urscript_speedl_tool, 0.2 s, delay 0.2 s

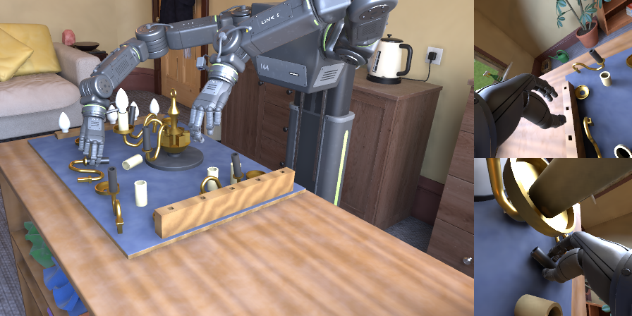R -374 493 1075, -22 97 -3, 34 5 -94, 19, tips 12 23 105, 20 52 106, 5 56 105, -8 33 55, -18 33 50. L -56 324 866, 0 100 0, 45 0 89, 36, tips 13 -15 105, 20 -64 106, 5 -64 105, -8 -34 56, -18 -33 50. Base. Camera 521, 2 40 92, 100 -4 0

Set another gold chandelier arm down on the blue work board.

speedl(in_tool([0.000, 0.000, 0.000, 0.00, 0.00, 0.00]), a=5) # right
rq_move(252) # right
set_thumb([0.000, -0.023, -0.004]) # right
set_index([0.000, 0.000, 0.000]) # right
set_middle([0.000, -0.015, 0.000]) # right
set_ring([0.000, 0.000, 0.000]) # right
set_little([0.000, 0.000, 0.000]) # right
speedl(in_tool([0.000, 0.000, 0.000, 0.00, 0.00, 0.00]), a=5) # left
rq_move(139) # left
set_thumb([0.000, 0.000, 0.000]) # left
set_index([0.000, 0.000, 0.000]) # left
set_middle([0.000, 0.000, 0.000]) # left
set_ring([0.000, 0.000, 0.000]) # left
set_little([0.000, 0.000, 0.000]) # left
set_base([0.000, 0.000, 0.00])
